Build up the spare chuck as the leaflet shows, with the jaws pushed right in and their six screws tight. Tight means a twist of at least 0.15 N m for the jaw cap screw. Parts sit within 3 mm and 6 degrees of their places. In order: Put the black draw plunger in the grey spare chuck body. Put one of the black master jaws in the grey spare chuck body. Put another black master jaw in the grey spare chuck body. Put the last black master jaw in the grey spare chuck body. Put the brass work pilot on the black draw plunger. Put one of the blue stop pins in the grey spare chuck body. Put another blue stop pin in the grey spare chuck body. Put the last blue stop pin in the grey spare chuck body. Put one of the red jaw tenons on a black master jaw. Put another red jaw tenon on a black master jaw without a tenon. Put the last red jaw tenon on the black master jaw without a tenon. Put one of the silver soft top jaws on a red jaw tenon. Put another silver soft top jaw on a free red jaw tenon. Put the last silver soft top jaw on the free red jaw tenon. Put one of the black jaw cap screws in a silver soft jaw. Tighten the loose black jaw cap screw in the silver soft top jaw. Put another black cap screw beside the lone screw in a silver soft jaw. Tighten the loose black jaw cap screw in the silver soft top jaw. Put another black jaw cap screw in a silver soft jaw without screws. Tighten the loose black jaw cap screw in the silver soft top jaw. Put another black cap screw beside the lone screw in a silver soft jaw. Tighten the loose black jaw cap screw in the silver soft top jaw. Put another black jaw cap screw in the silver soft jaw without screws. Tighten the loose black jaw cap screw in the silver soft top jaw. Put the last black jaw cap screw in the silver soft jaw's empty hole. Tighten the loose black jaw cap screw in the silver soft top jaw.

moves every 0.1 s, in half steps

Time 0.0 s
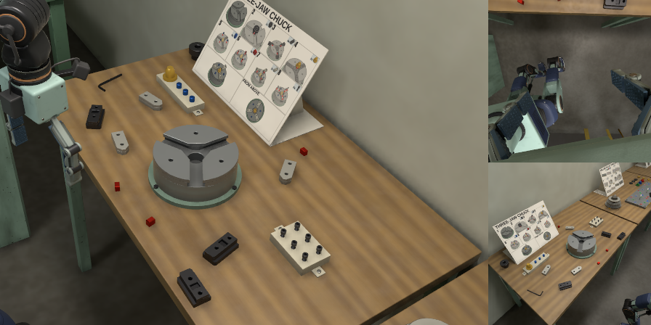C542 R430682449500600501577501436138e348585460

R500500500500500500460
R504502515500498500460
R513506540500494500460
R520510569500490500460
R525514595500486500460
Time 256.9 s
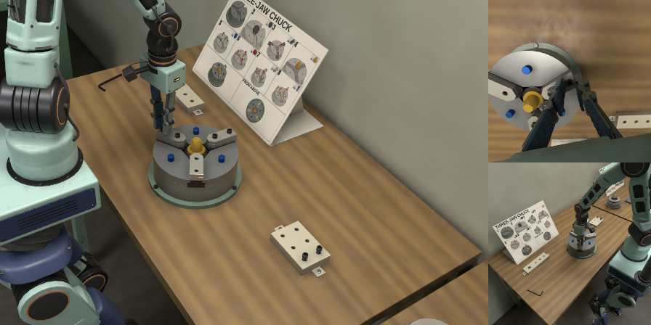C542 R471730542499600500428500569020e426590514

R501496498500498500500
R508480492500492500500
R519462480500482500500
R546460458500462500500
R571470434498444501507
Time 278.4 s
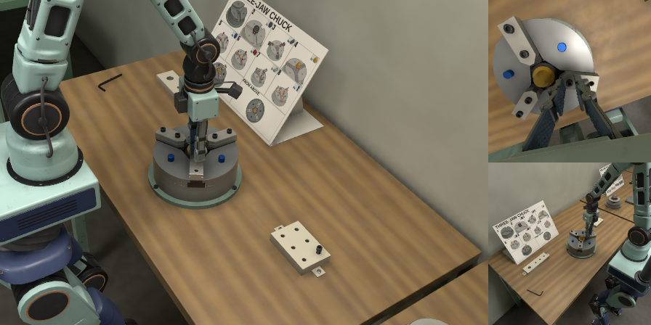C542 R493729518500600500549500413020e446589494

R498500501500380500500
R500500500500380500500
R500500500498382501500
R500500500498380501500
R500500500500380500500
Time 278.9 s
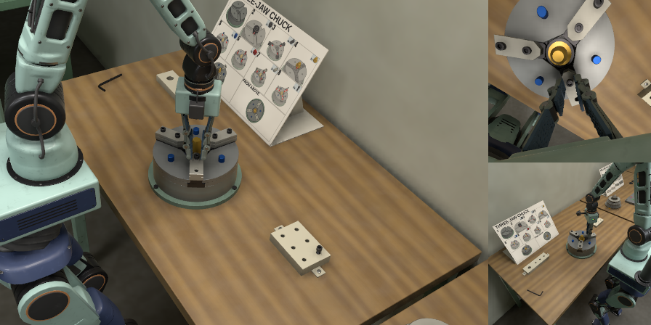C542 R493729518500600500600500507020e448589491

R500500500500382500500
R498500501500382500500
R498500501500380500500
R499500498500382500500
R499500498500382500500
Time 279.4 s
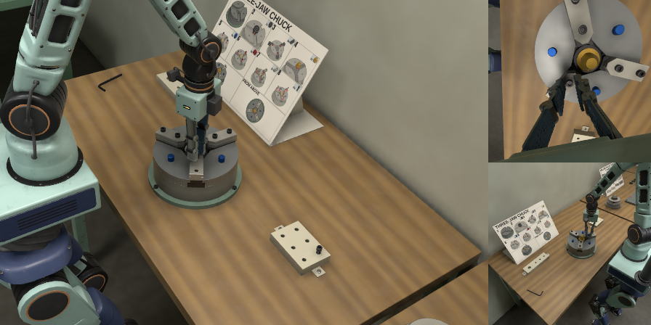C542 R493729518499600500538500592020e450590486

R500500500500386500500
R500500500500410500500
R500500500500440500480
R500500500500472500500
hold
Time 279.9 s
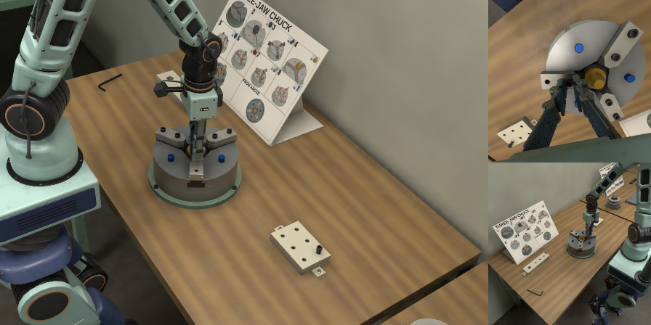C542 R493729518499600500469500595011e452590483

hold
hold
hold
R500500500500532500500
R500500500500568500500
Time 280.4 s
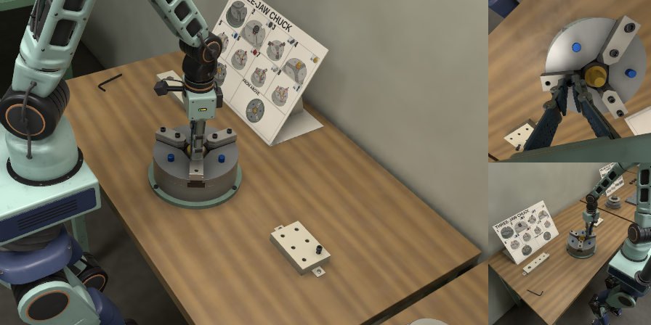C542 R493729518499600500485500599010e452590483

R500500500500596500500
R500500500500612500500
R500500500500616500500
R500500500500620500500
R500500500500618500500
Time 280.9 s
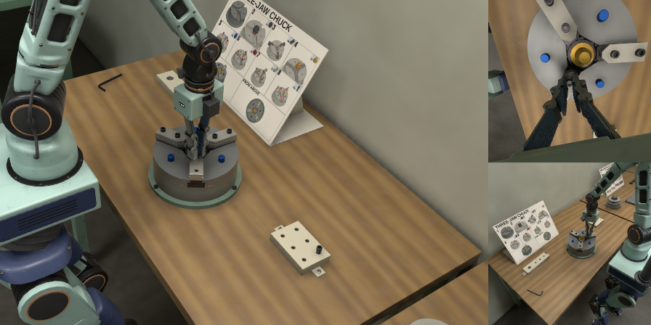C542 R493729518499600500579500562010e449590488

R500500500500618500500
R500500500500618500500
R500500500500618500500
R500500500500620500500
R500500500500620500500
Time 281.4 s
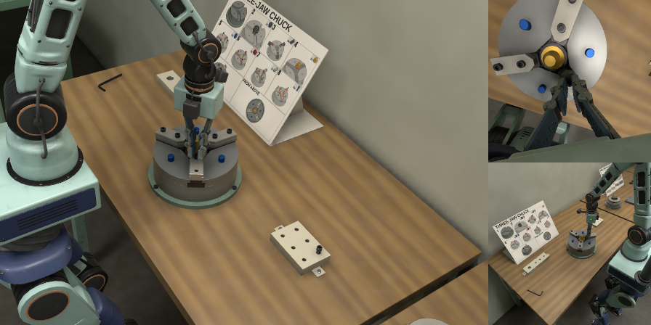C542 R493729518500600500590500456010e447589492

R500500500500618500500
R500500500500618500500
R500500500500620500500
R500500500500618500500
R500500500500620500500
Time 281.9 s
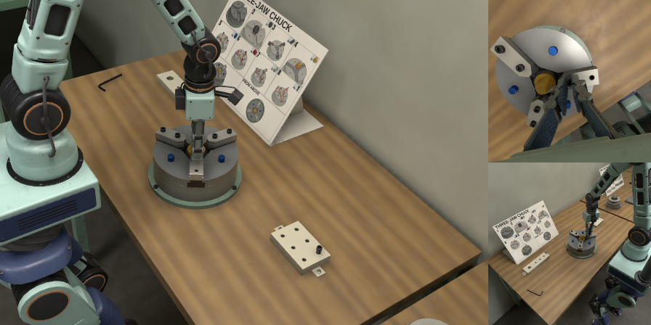C542 R493729518500600500501500400010e445589496

R500500500500618500500
R500500500500620500500
R500500500500620500500
R500500500500618500500
R498500501500620500500
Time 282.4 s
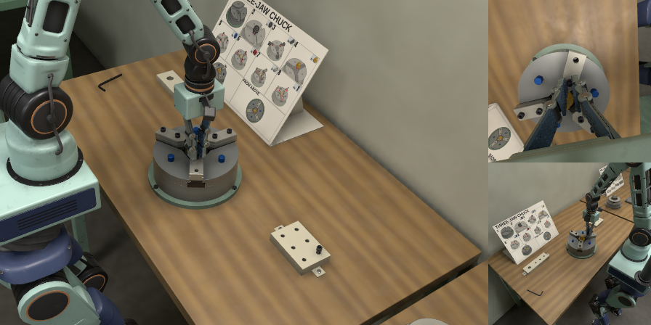C542 R493730518499600500410499456010e443590500

R498500501500620500500
R498500501500618500500
R500500500500618500500
R500500500500618500500
R500500500500618500500
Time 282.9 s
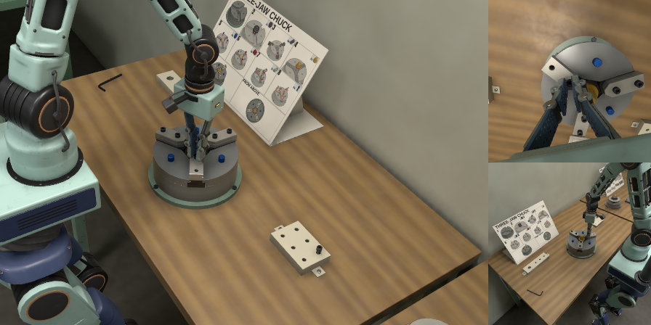C542 R493730518499600500421499561010e441590505

R500500500500614500500
R500500500498588501500
R500500500498558501515e490506524
R500500500500528500509
hold
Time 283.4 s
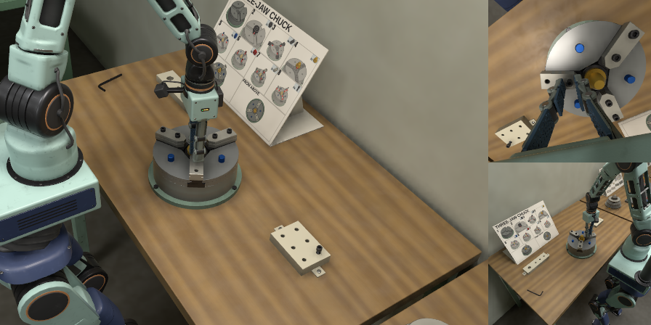C542 R493730518499600500469500595020e439592511

hold
R500500500500494500500
R500500500500468500500
R500500500500436500500
R500500500500406500500
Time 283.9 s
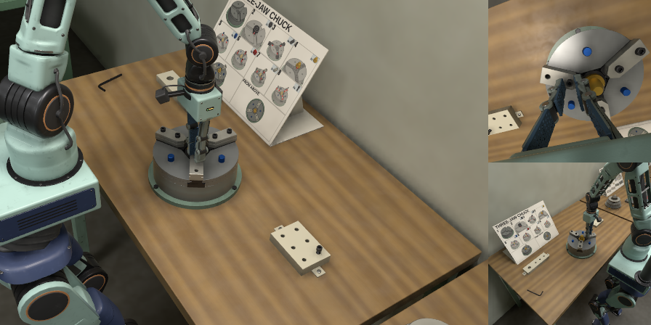C542 R493730518499600500440499580020e440591509

R500500500500388500500
R500500500500382500500
R500500500500380500500
R500500500500382500500
R502500499500380500500
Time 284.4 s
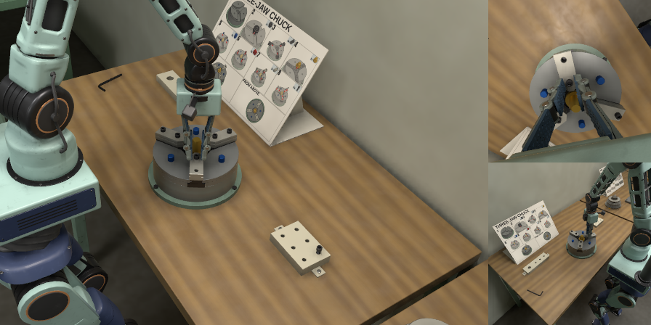C542 R493730518500600499402500482020e442590504

R502500499500380500500
R500500500500382500500
R498500501500380500500
R500500500500382500500
R502500499500382500500
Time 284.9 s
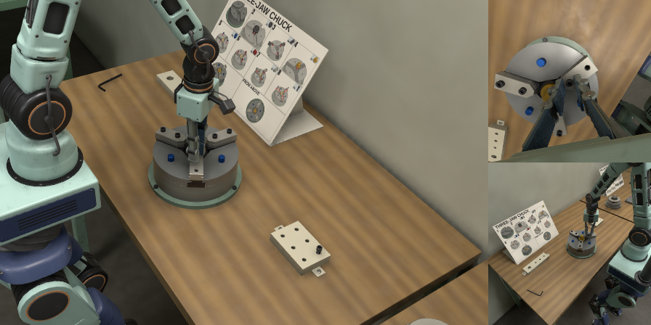C542 R493730518500600500473500404020e444590499

R501500502501380502500
R501500502501382502500
R500500500500382500500
R500500500500380500500
R498500501500380500500
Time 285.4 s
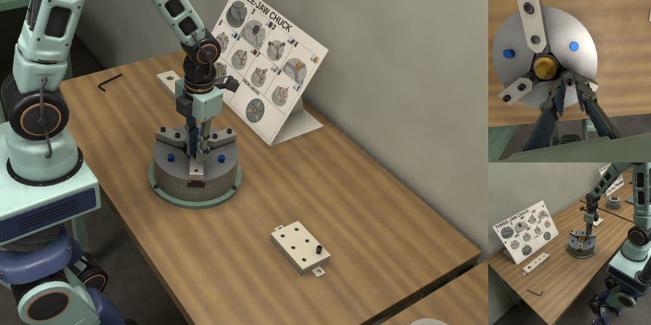C542 R493730518500600500575501434020e446589494

R500500500500382500500
R500500500500380500500
R500500500500380500500
R498500501500382500500
R498500501500382500500
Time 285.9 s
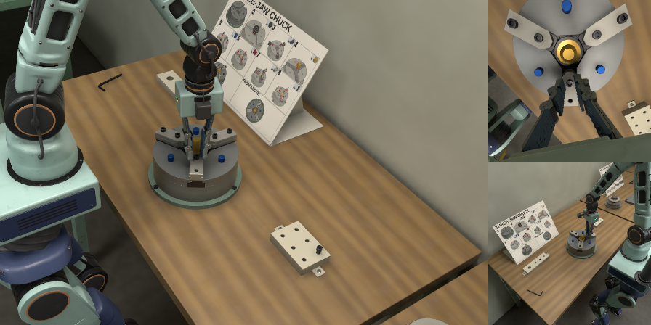C542 R493730518499600500592501538020e448590490

R499500498500380500500
R499500498500380500500
R500500500500380500500
R500500500500380500500
R500500500500386500500
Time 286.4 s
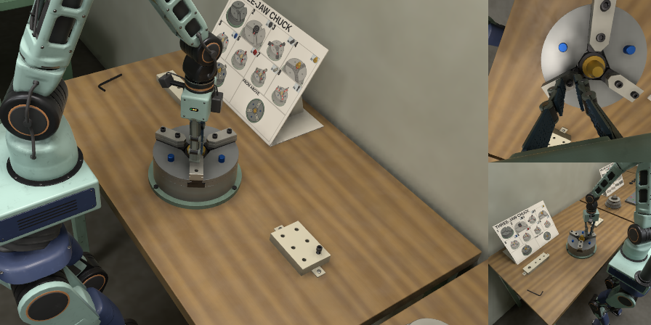C542 R493730518499600500506500600020e451590486

R500500500500412500500
R500500500500440500480
R500500500500470500500
hold
hold
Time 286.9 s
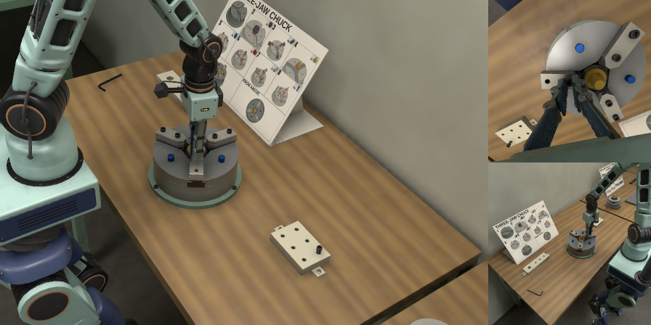C542 R493730518499600499469500595011e452591484

hold
hold
R500500500500534500500
R500500500500568500500
R500500500500594500500
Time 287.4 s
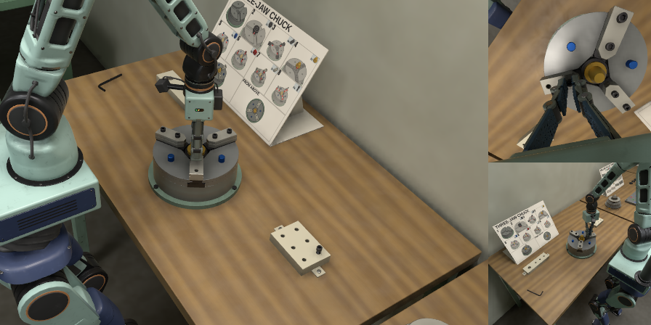C542 R493730518499600500502500600010e451590485

R500500500500608500500
R500500500500612500500
R500500500500616500500
R500500500500616500500
R500500500500614500500
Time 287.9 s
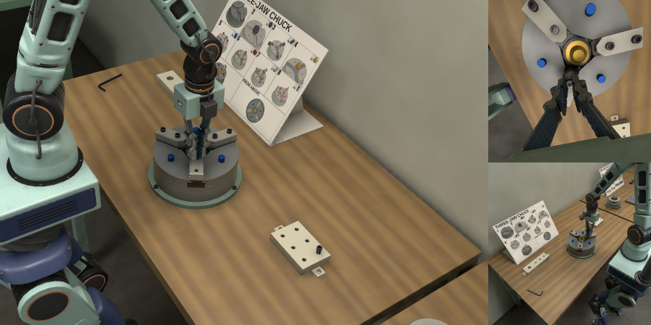C542 R493730518499600500589501546010e449590489

R500500500500616500500
R500500500500616500500
R500500500500616500500
R500500500500616500500
R500500500500614500500
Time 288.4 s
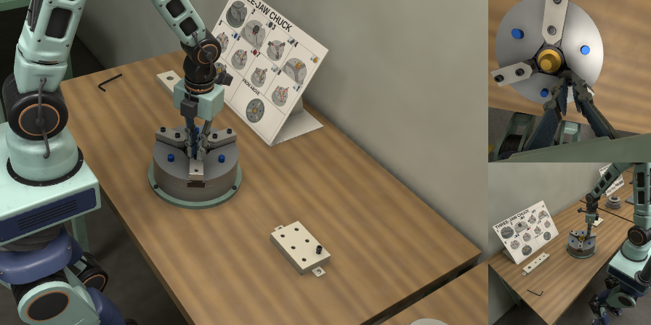C542 R493730518500600501582501443010e447590493

R500500500500616500500
R500500500500616500500
R500500500500614500500
R500500500500616500500
R500500500500614500500
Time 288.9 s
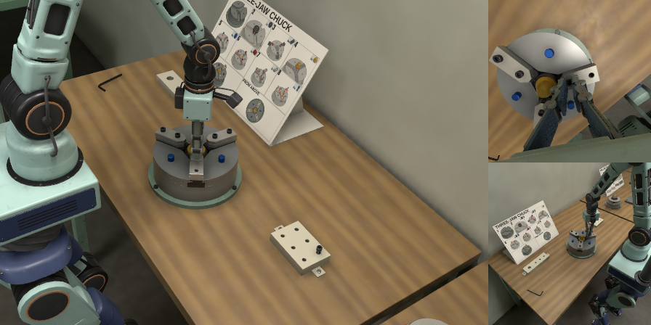C542 R493730518500600500488500401010e445590497

R500500500500616500500
R500500500500618500500
R500500500500616500500
R500500500500616500500
R498500501500616500500
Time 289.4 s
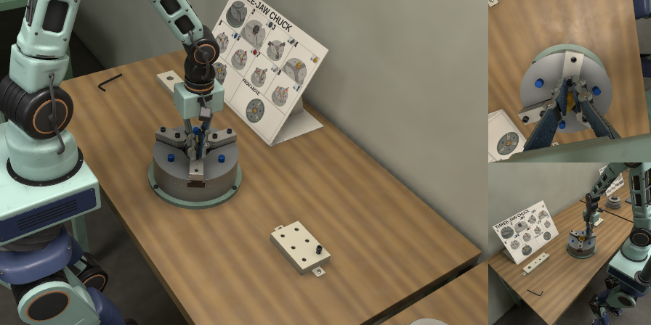C542 R493730518500600500406500465010e443590502

R498500501500618500500
R498500501500616500500
R500500500500612500500
R500500500500602500500
R500500500500586500500
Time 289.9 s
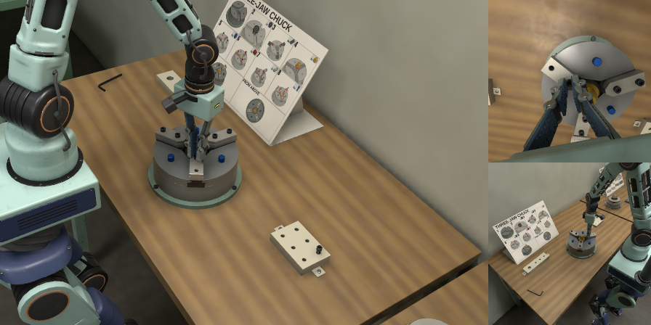C542 R493730518499600500421500561010e441591507

R500500500500570500500
R500500500500550500500
R500500500500536500500
R500500500500526500500
R500500500500520500500
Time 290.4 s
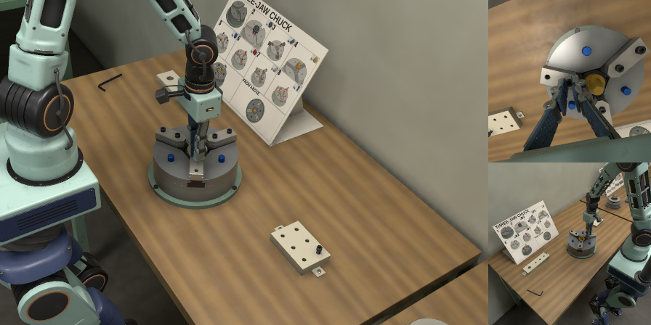C542 R493730518499600500450499587011e440591510

R500500500500516500500
R498500501500516500500
R498500501500514500500
R498500501500508500500
hold
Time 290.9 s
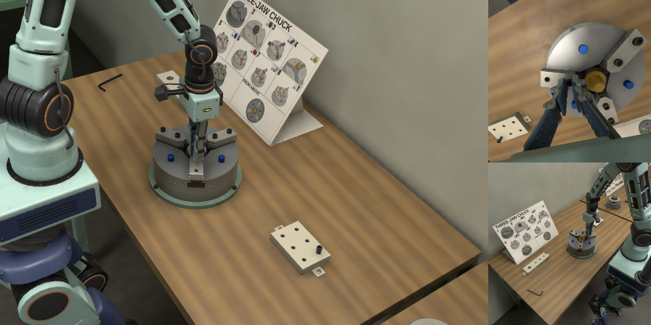C542 R493730518499600500459500591011e439591510

hold
R500500500500502500515
R500500500500502500509
hold
hold
R505490495500492500500
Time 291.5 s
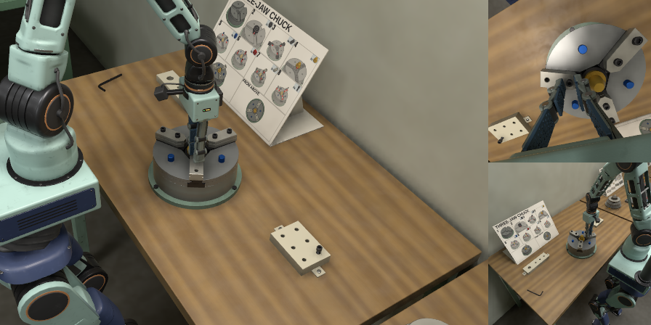C542 R493730518499600500460500592020e439591510

R515472487500480500500
R540464472500458500500
R570472453498430501500
R587484440498408501507
R591492439500398500500
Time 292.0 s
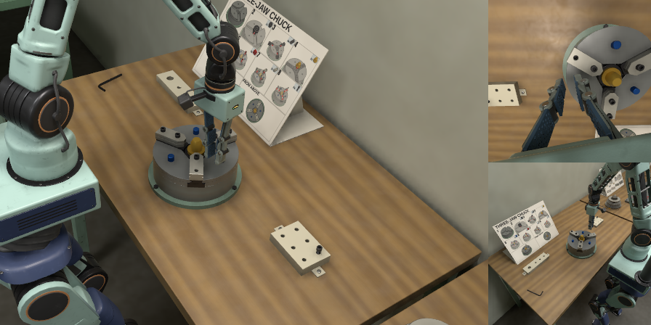C542 R506723509499600499421500561021e445591505

R587494440500396500500
R581496442500396500500
R580498444500394500500
R579500447499394498500
R579502447499394498500
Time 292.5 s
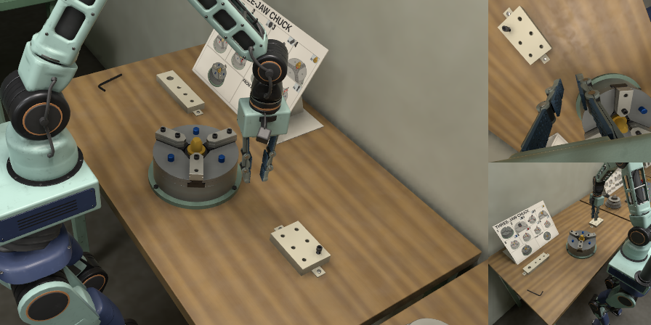C542 R529722493499600499405499468027e462597499

R577504447501396498500
R579508447502394499500
R579512447500394500500
R579522447499396498500
R579532447501396498500
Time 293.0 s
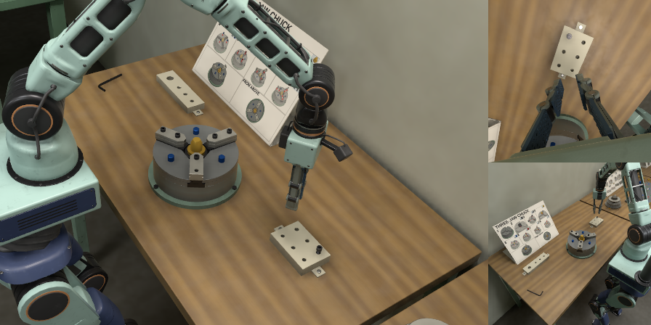C542 R550725479499600500475500403027e478607487

R573546448501398498500
R562566455499404498500
R546574471499420498500
R525566487499444498500
R507542496499470496500
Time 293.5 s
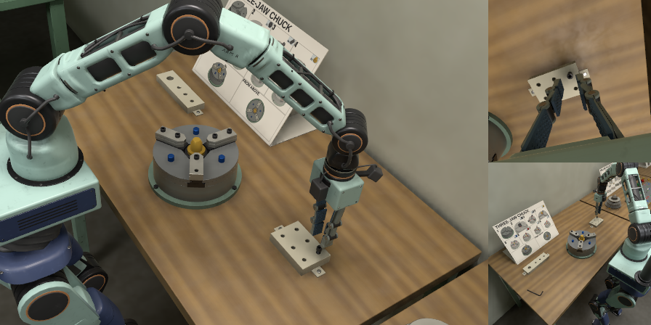C542 R565741469499600501550501414027e493623475

R500518500
R500504500499498498500
hold
hold
R501510502500500500503
R501520502500500500493
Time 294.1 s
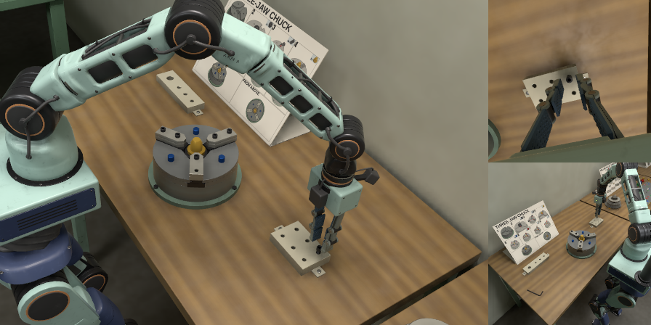C542 R565745469500600500555500416027e493624475

R501522502
R500516500
R500510500
hold
hold
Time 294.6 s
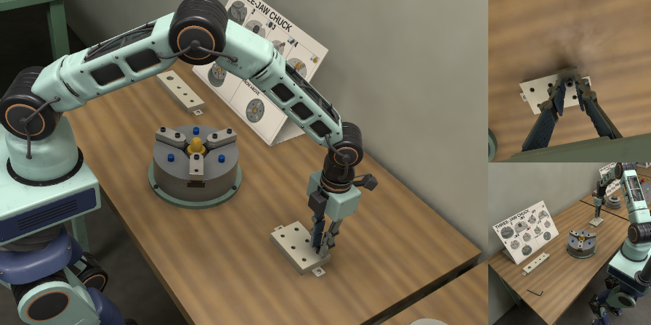C542 R565748469500600500555500416020e495626475

R500498500500500500480
hold
hold
hold
hold
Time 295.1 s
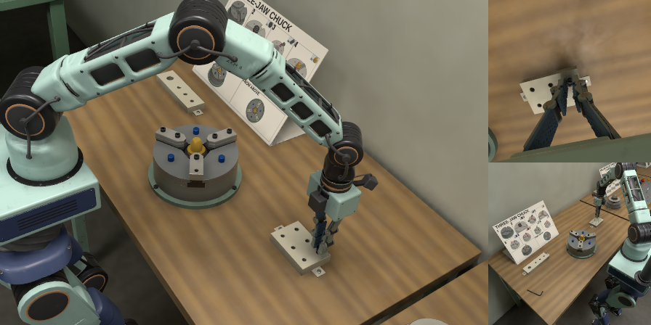C542 R565748469500600500555500416010e495626475

hold
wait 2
R498474501
R498444501502492499500
R489414505502462499500
R479400512500428500500
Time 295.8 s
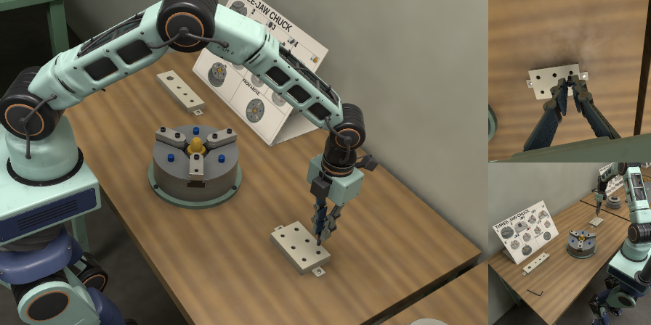C542 R563735470501600501570500429010e490620474

R457402523498406501500
R438418532499400502500
R426440540501398502500
R419458546501396502500
R414472547501394502500
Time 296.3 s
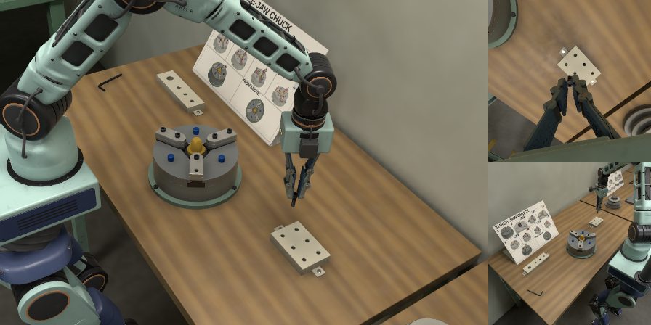C542 R545717480501600501599499516010e472602471

R415482547499396502500
R415492547499394502500
R414496547501394502500
R414498547501398502500
R413500545501398502500
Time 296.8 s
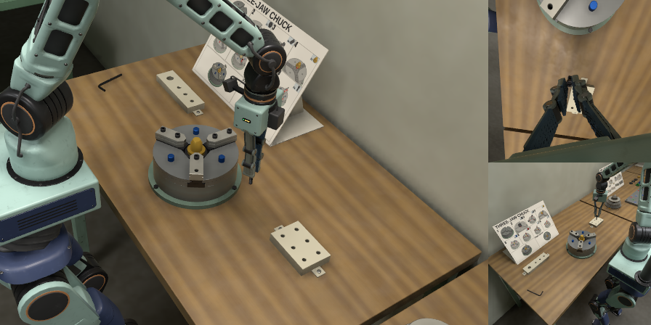C542 R521715493500600500541500591010e456593472

R410504548501396502500
R412506548501400502500
R426508540501420502500
R448508529501446502500
R459508524501458502500e489496491
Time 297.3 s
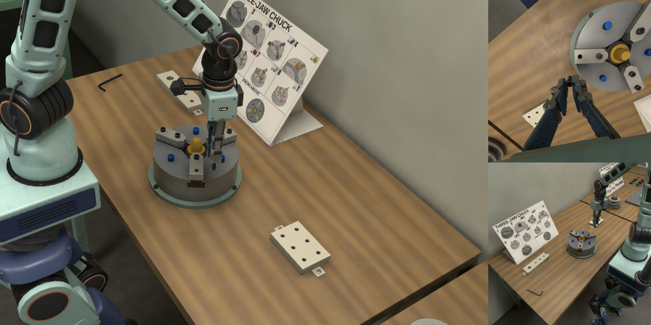C542 R502717503500600500469500595010e444588475

R457508523501460502500e497502466
R460514520501462502500e507506459
R466522520502464499500e517510464
R478520517502474499500e516508477
R490510507
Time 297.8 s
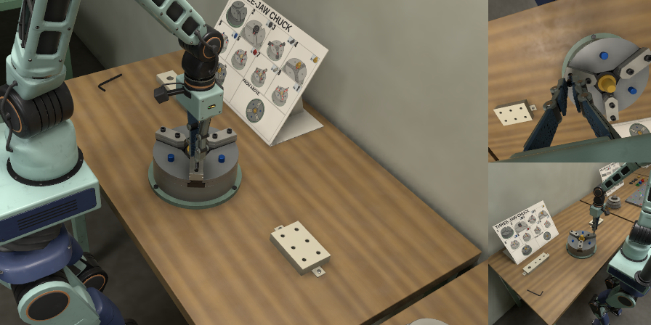C542 R493721508500600500442500582010e445589468

hold
hold
hold
R500502500
R500506500e511506489
R500510500e517508485
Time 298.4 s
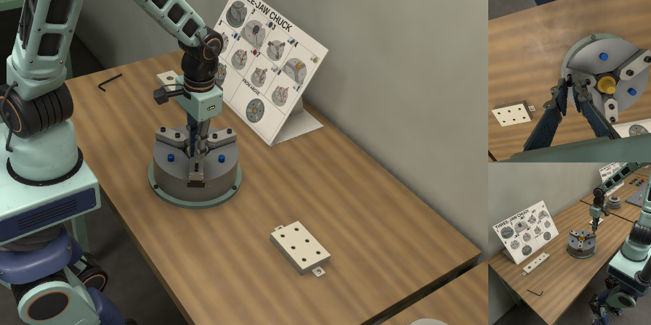C542 R493722508499600500443499582010e447590466

R500510500e517508485
R500510500e515508487
R500510500e513508488
R500510500e513508488
R500510500e515508487
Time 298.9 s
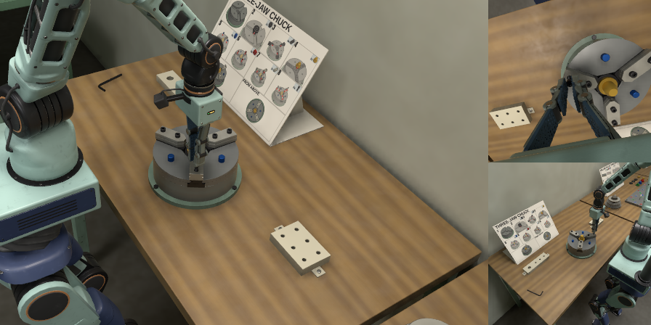C542 R493724508499600500443500582010e451592463

R500510500e515508487
R500510500e513510488
R500508500e513510488
R500508500e514508490
R500510500
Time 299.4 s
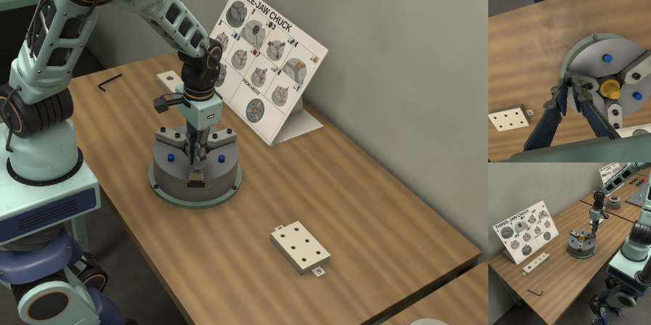C542 R493727508499600500443499582010e455594459

R500510500
R500510500
R500510500
R500508500
hold
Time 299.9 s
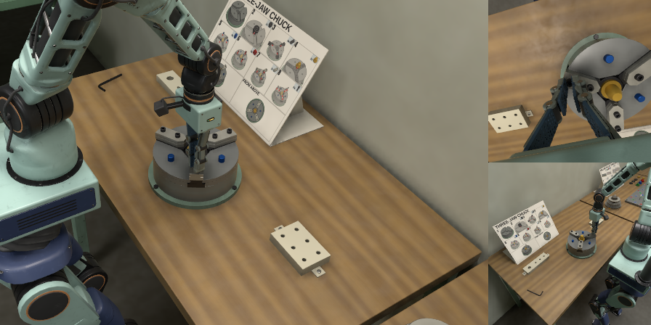C542 R493729508500600500443500582010e457595460

hold
R498502501501532502500
R499500502499568502500
R499500502498596501500
R499500502498610501500
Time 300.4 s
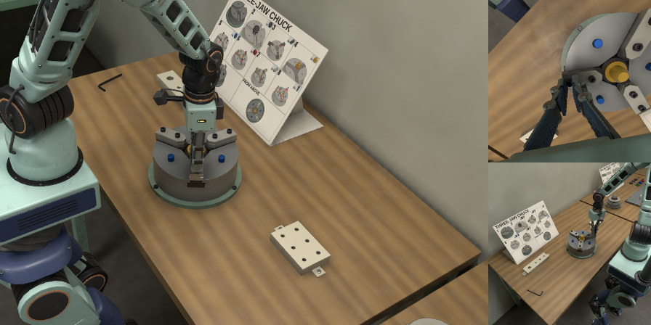C542 R493729508499600500493500600010e455593465

R499500502500618500500
R499500502500618500500
R501500502500618500500
R501500502500618500500
R501500502500616500500
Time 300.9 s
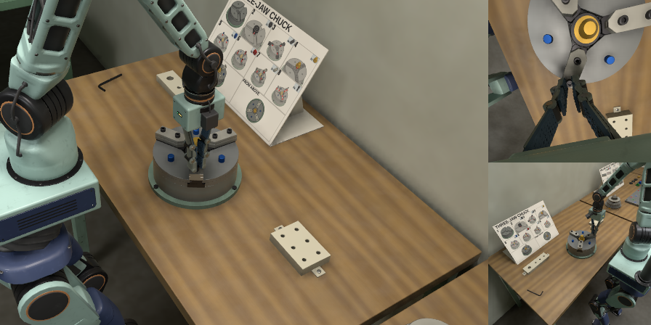C542 R494729508499600501587500550010e451590475

R501500502500618500500
R500500500500618500500
R500500500500620500500
R500500500500618500500
R500500500500618500500
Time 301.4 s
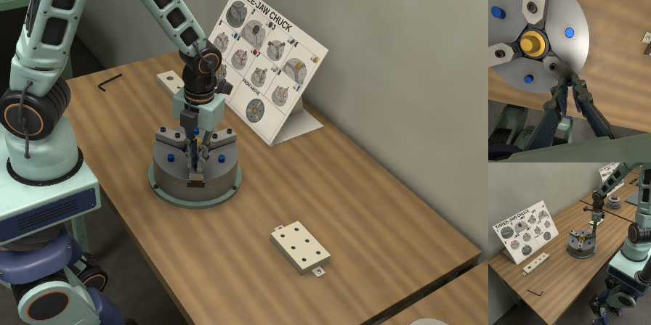C542 R494729508500600500584500445010e448589481

R500500500500618500500
R500500500500618500500
R500500500500620500500
R500500500500620500500e498500507
R500500500502618499500
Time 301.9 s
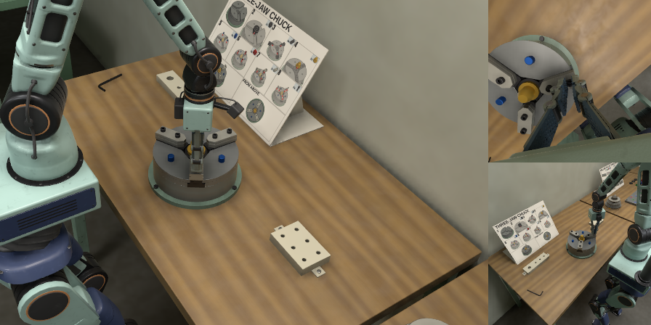C542 R494729508500600500487500401010e447589485

R500500500502620499500
R500500500500618500500
R500500500500618500500
R498500501500616500500
R498500501500618500500
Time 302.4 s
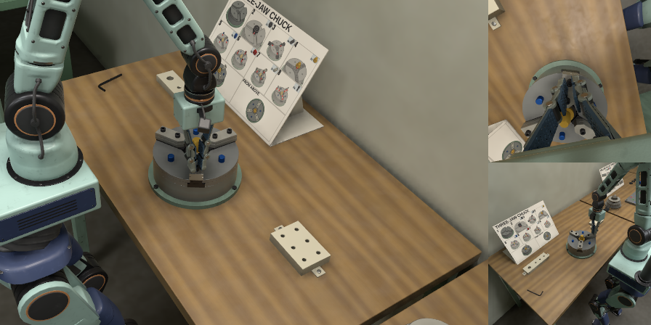C542 R494729508500600499405500468010e445588489

R498500501500618500500
R498500501500618500500
R498500501500620500500
R498500501500614500500
R498500501500592500500
